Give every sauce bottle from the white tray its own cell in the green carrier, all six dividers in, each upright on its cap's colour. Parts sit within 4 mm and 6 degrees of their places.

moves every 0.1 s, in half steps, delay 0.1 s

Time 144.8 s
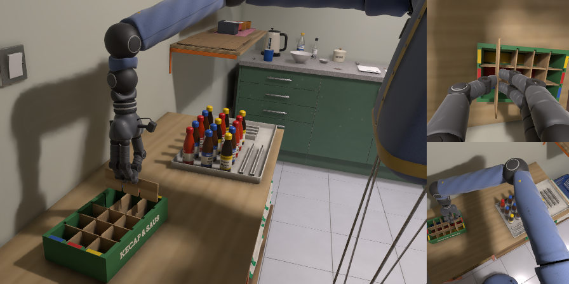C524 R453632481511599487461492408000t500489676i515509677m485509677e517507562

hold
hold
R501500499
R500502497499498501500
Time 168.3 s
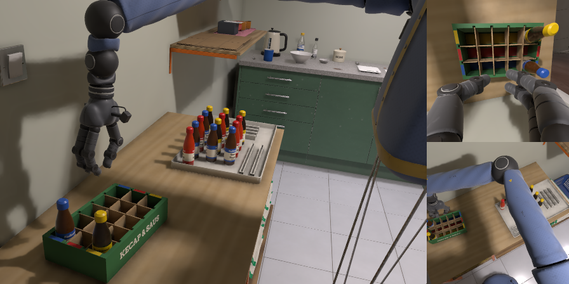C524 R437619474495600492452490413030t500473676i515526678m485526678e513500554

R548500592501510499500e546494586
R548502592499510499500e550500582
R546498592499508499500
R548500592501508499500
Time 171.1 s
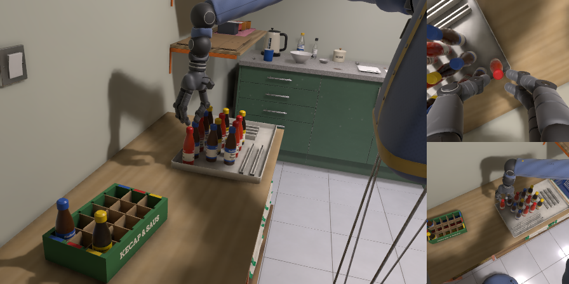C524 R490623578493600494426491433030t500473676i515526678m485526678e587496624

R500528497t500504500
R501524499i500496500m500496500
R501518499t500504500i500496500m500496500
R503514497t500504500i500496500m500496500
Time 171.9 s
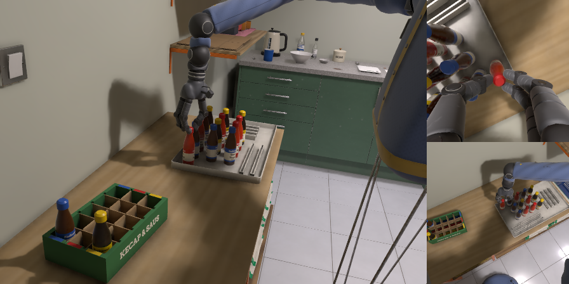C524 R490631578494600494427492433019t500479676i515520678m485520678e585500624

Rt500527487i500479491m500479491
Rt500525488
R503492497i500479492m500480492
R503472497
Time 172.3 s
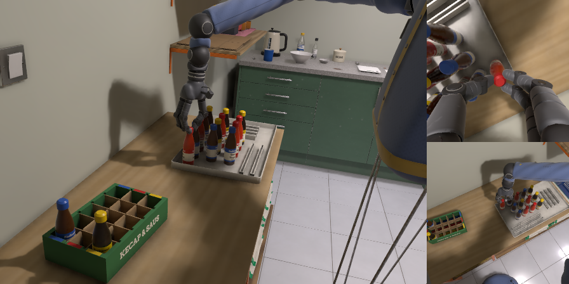C524 R490631578494600494427492433013t500482675i515518677m485518677e585500624

R499448493e504476502
R492434474500498500500e493468496
R483434450500494500500e472474485
R471450423500492500500e453482476
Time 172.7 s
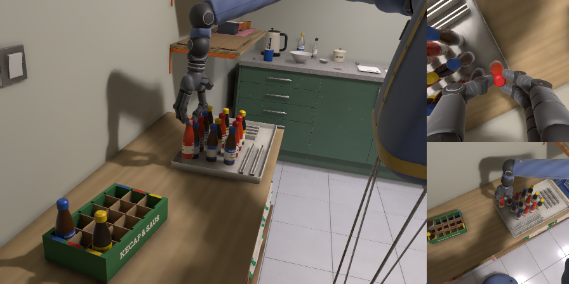C524 R489621574493600494427491432013t500482675i515518677m485517677e585495624

R463470406500490500500e430486464
R463486397500488497500
R462482399500488500500
R463484400500488500500
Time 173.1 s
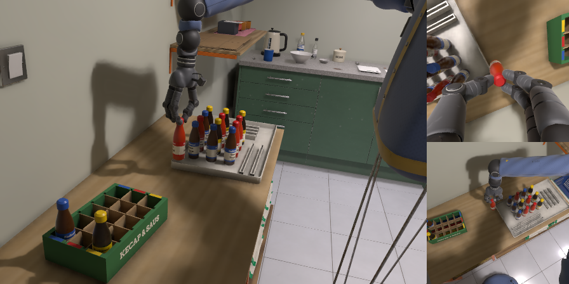C524 R481615555495600494433492426013t500482675i515518677m485517677e572491617

R463480400500488500500e429492451
R463482397499490501500e429490449
R463484397499490501500
R462486399500490500500
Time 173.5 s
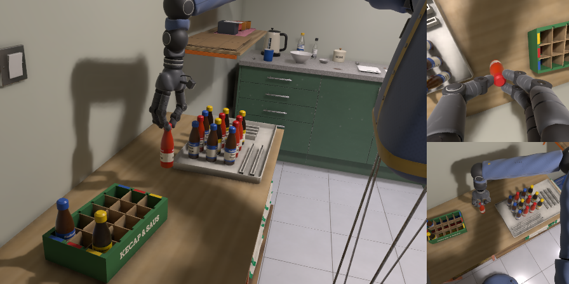C524 R473612534495600493439491421013t500482675i515518677m485517677e556490606

R463490400500490500500
R462490399499490501500e434500433
R465492399499492501500
R463492397499492501500
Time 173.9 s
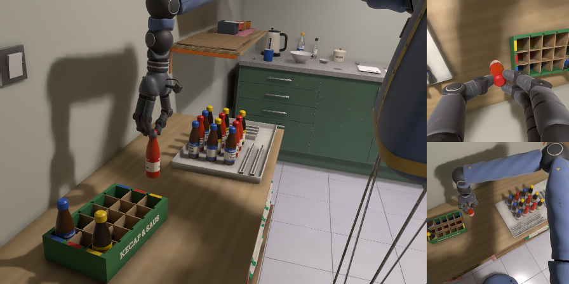C524 R464611512496600493445492417013t500482675i515518677m485517677e541490593

R462490399500492500500
R465496399501492501500e440506422
R463498397500494503500e441504415
R463496397499494501500e447506418
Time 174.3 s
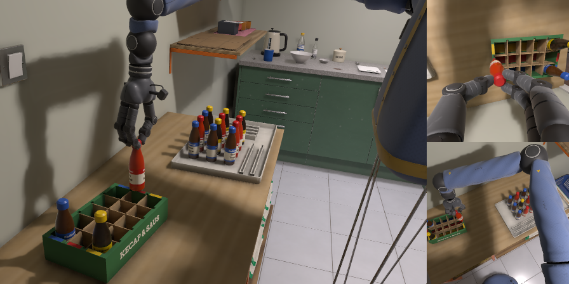C524 R455610491496600493450492414013t500482675i515518677m485517677e527491577

R465496399500492500500e449510414
R463496400500492500500e451510411
R463496397499494501500e456506410
R463494397500494503500
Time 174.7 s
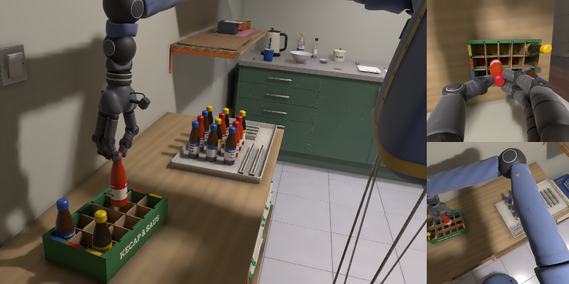C524 R446610469497600492455492411013t500482675i515518677m485517677e516491558

R463494400500492503500
R465496399499492501500
R466496403499494501500
R471496420501496501500e477504414
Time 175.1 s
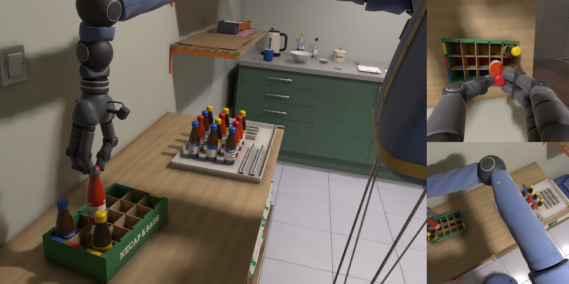C524 R438610448497600492460491409013t500482675i515518677m485517677e507493537

R480496441501496501500e484502430
R491496467e492502466
hold
R501498501499500501500
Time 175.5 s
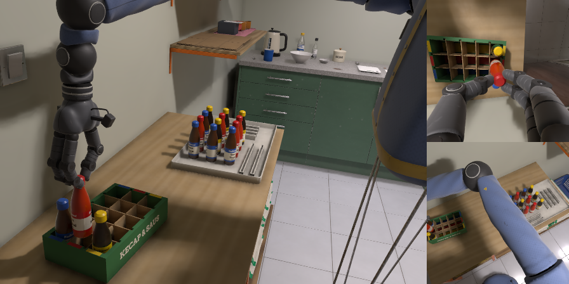C524 R434610438497600492462492408013t500482675i515518677m485517677e504493524

hold
hold
R503512497
R506530497499500501500
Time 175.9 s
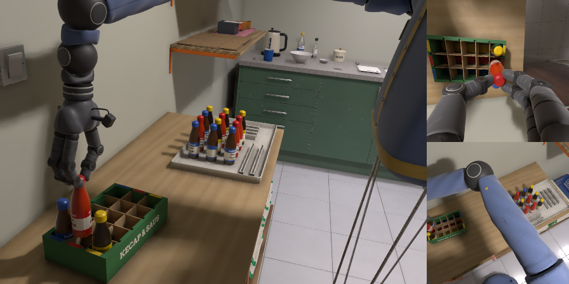C524 R433610438497600492462491408013t500482675i515518677m485517677e504493524

R506548497
R501556499
R500556497
R501552499
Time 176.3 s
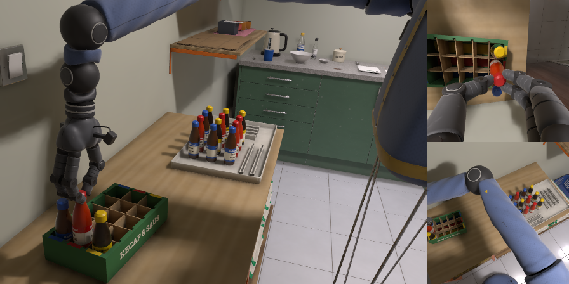C524 R434622438496600491462490408013t500482675i515518677m485517677e503500524

R503536497
R503522497t500518492i500484493m500485494
R503508497t500506498i500494498m500495498
R503502497500500500500t500499500i500501500m500501500
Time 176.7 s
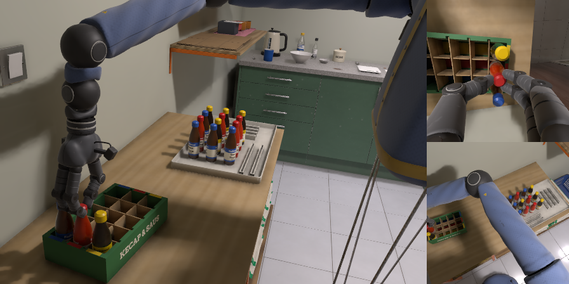C524 R434629438496600491462490408014t500482675i515518677m485518677e503506523

Rt500498500i500502500m500502500e496502490
Rt500497500i500503500m500503500
hold
hold
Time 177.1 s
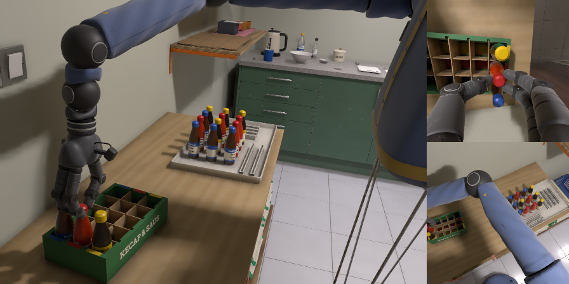C524 R434629438496600491462490408020t500479675i515521677m485521677e503506523

R501474499
R506448503t500498500i500503500m500503500
R519440526500502500500t500496500
R537452551500504500500t500496501i500503501m500503501e515470565
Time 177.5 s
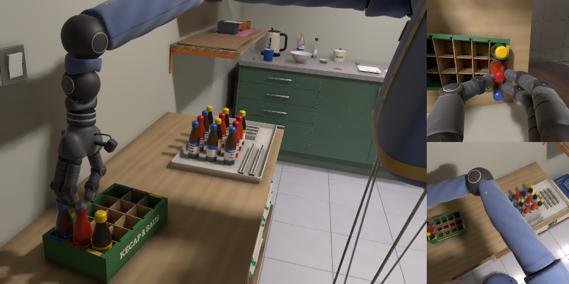C524 R434623439496600491462490408024t500477675i515523678m485523677e503503524

R549472575500506500500t500497501m500502501e523480588
R557492586500508500500t500498501e530492596
R558502591500508497500m500501500
R557500589500508497500
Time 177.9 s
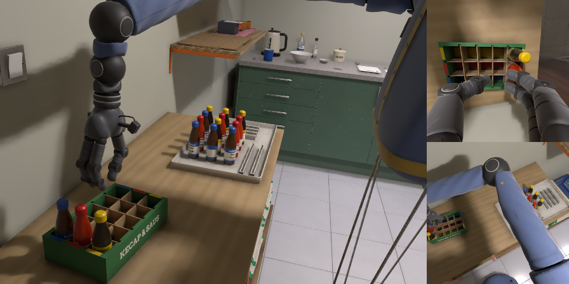C524 R445618455495599491457490410030t500473676i515526678m485525678e509498542

R560502587501508499500
R559500585501508499500e544498590
R559500585501508499500e547496588
R558500588501506499500e550498582
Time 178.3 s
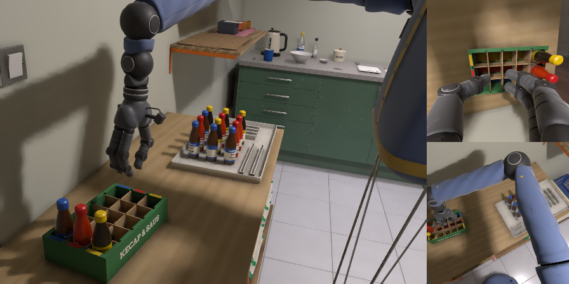C524 R458619474495599491452490413030t500473677i515526678m485526678e518497563

R558500588501506499500e554496584
R558502588500508497500e559500582
R557500586500508497500e561500579
R557500586501508499500e566504578
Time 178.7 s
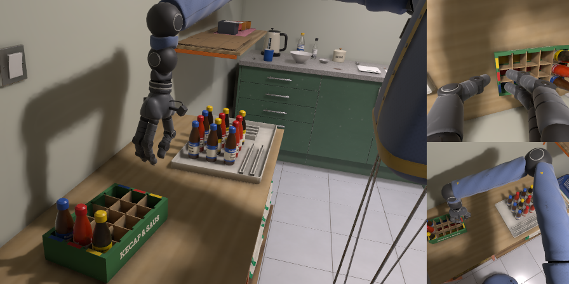C524 R471620494495600492447490416030t500473677i515526678m485526678e531496582

R557500586501508499500e569502575
R560500587501508499500e574502576
R560500587501508499500e577496573
R560502587501508499500e580500570
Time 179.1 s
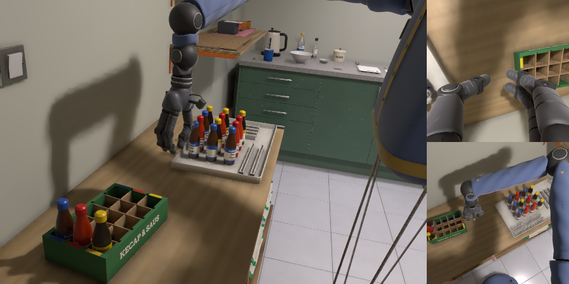C524 R483620513494600492442490419030t500473677i515526678m485526678e546496598

R557500586500506500500e584498566
R557502586501506499500
R560502587501508499500
R557496586501508499500
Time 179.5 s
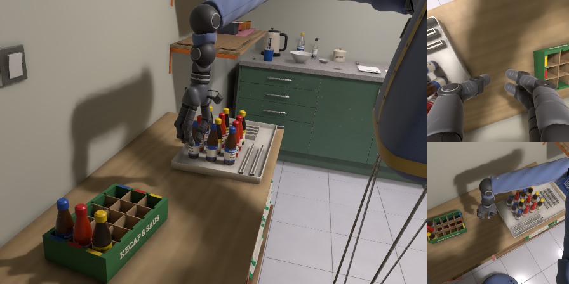C524 R496621532494600493438491422030t500473677i515526678m485526678e564496612

R558500588501508499500e598502554
R558500588500508500500e598498548
R560500587500508500500
R557498586501508499500
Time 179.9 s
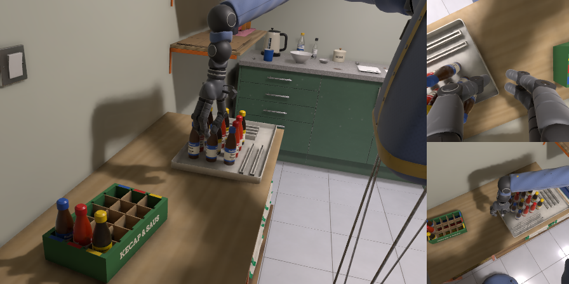C524 R508621552493600493433490426030t500473677i515526678m485526678e585496624

R560504587501508499500
R557498586501508499500e600502530
R557500586501508499500e598498525
R556498582501508499500
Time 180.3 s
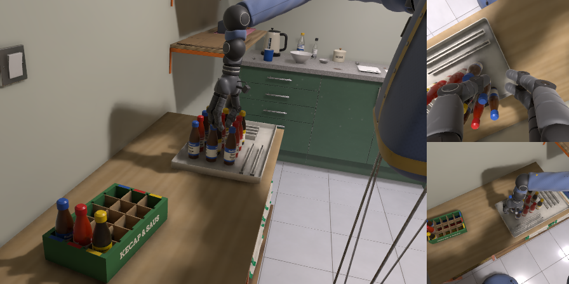C524 R521622571493600493429491430030t500473677i515526678m485526678e607497631

R548498568
R534498548500504500500
R516498523
hold
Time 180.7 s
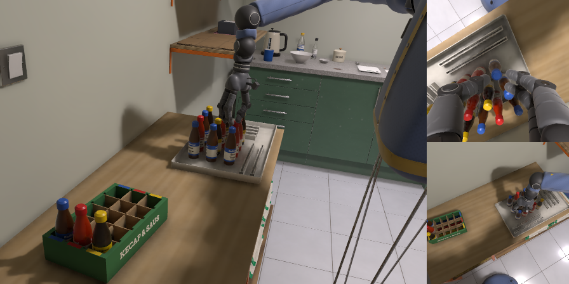C524 R530622585493600493426490433030t500473677i515526678m485526678e625498634

hold
R502498496
R503498497
hold
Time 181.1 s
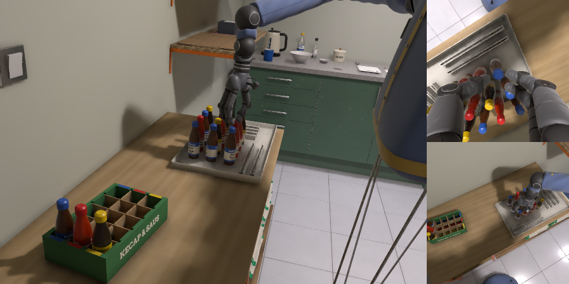C524 R530622585493600493426491433030t500473677i515526678m485526678e626498635

R503504497
R502518496503500500500
R502526496t500505500i500494500m500495500
R502526496
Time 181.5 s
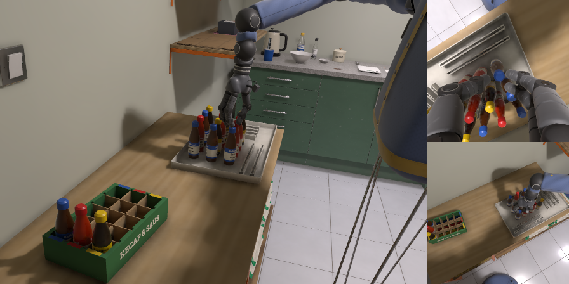C524 R530625585494600494426491433030t500473677i515525678m485526678e625498634

R503522497t500505500i500494500m500495500
R503516497t500505500i500494500m500495500
R502508496t500505500i500499500m500495500
R502504496t500501500i500498499m500499500
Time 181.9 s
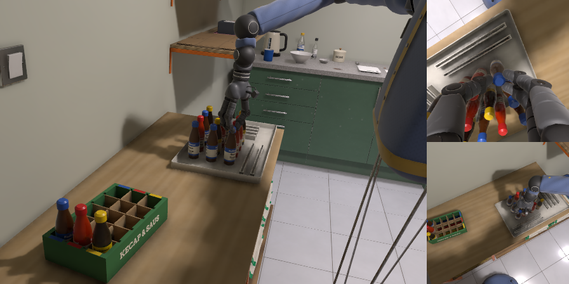C524 R530630585494600495426492433017t500479677i515519679m485520678e624501634

Rt500510496i500491496m500492497
Rt500520491i500482493m500484493
Rt500527486i500477490m500478490
Ri500479491
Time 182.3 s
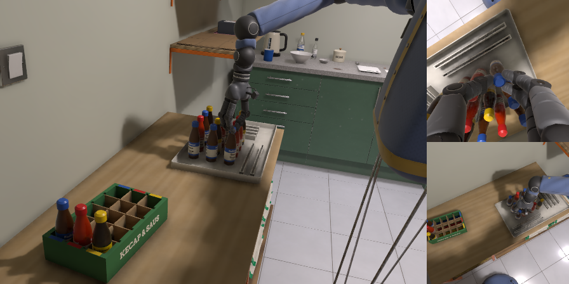C524 R530631585493600495426491433013t500482676i515516677m485518677e623501634

Ri500479491
R501484499
R500460497e508480500
R492438486
R477430464500496500500
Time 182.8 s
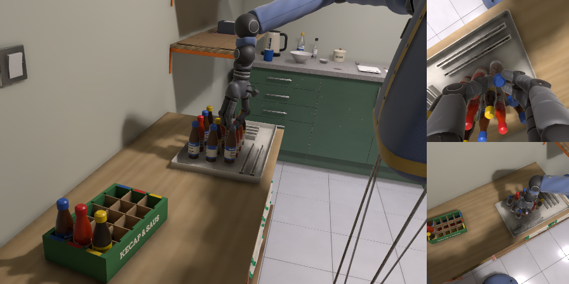C524 R530627585493600494426491433013t500482675i515516677m485518677e624499634

R459444442501492499500
R441464423501490499500
R433480415500490500500e402486478
R433484412500490500500e400486473
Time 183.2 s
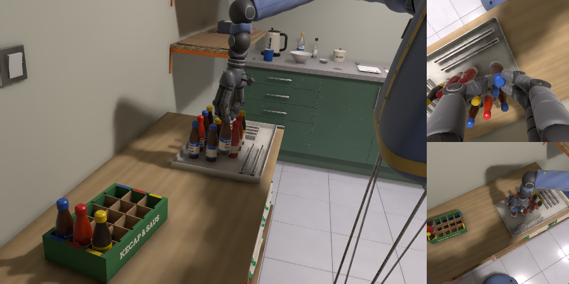C524 R522616574494600495430492430013t500482675i515516677m485518677e612495632

R436482412500490500500e402488469
R436482412499490501500e406492465
R436482412499490501500e409492462
R436484412500488500500e404496456
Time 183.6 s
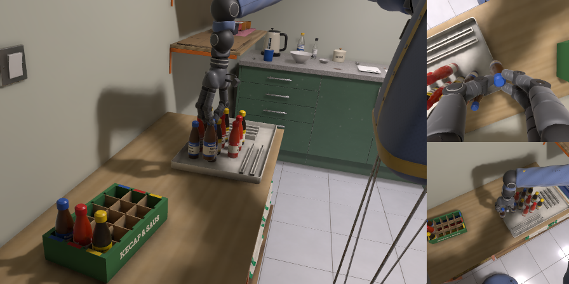C524 R507614556494600494435492425013t500482675i515516677m485518677e590491625

R435486411500490500500e405496452
R433488412499490501500e412496451
R436490412499490501500e415500445
R434486413500492503500e415498440
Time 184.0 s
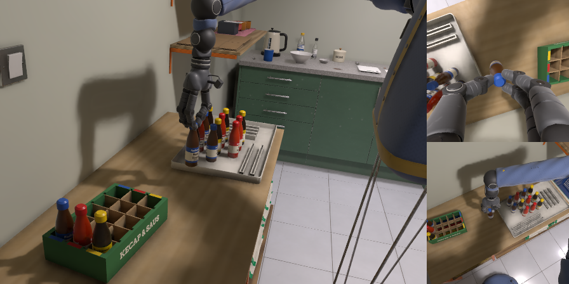C524 R493612538495600493441492420013t500482675i515516677m485518677e568490614

R436492412500492500500e418506440
R435490411499492501500e422506438
R436494412499494501500e423504430
R436496412500494503500e426506427
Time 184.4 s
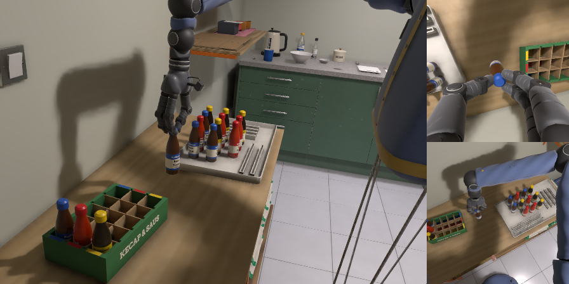C524 R478610519496600493446492416013t500482675i515516677m485518677e549489601

R436496412500494503500e430506426
R436494412499494501500e433506423
R434496413500494500500e433510418
R433496412500492503500e437510416
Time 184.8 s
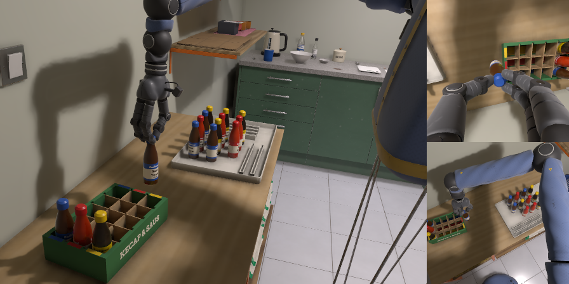C524 R463610501496600493450492414013t500482675i515516677m485518677e533490584

R435496411500492503500e441510415
R436496412500494503500e446508414
R436496412499494501500e447508407
R436496412500494500500e450510404
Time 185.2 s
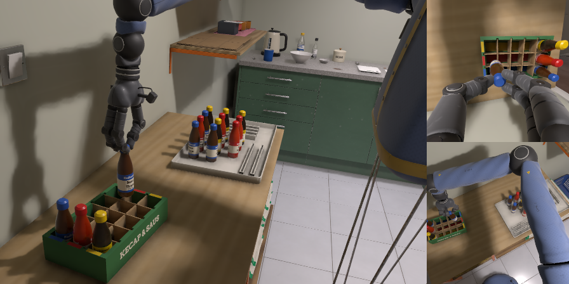C524 R448610482496600492455492411013t500482675i515516677m485518677e520491565

R437496413500494503500e453510398
R437496413500494503500e459510401
R443494422500494503500e466508406
R456496437
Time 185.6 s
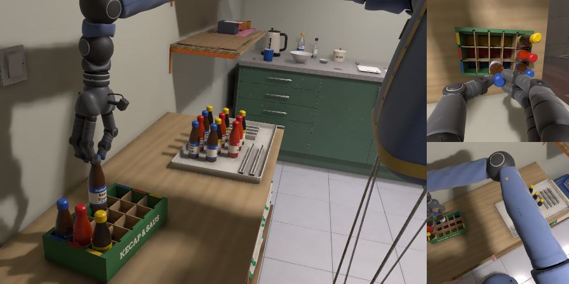C524 R433610464497600492459491409013t500482675i515516677m485518677e510492544

R474496461500498503500
R491494484
hold
hold
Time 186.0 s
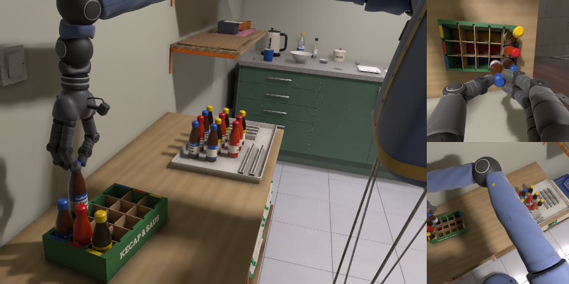C524 R426610455496600492461491408013t500482675i515516677m485518677e506492533

hold
hold
R502512496i500480492m500478491
R502530496501498499500
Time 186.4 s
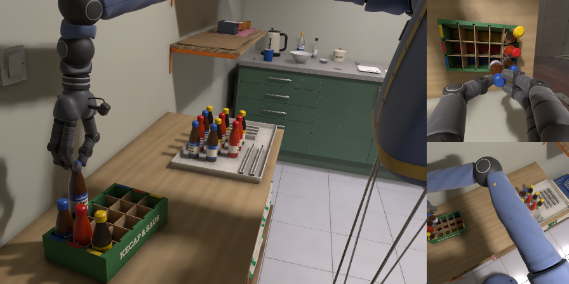C524 R427610455496600492461491408013t500482675i515516677m485518677e506493533

R503548497
R500556497500500500500
R503558497
R503550497e496534487
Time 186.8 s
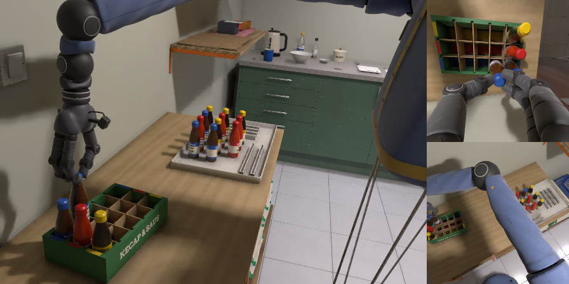C524 R427620455497600492462492408013t500482675i515516677m485518677e505499532

R503536497
R502522496t500520491i500484494m500483493
R503510497t500507497i500495498m500494498
R503502497t500499500i500501500m500501500
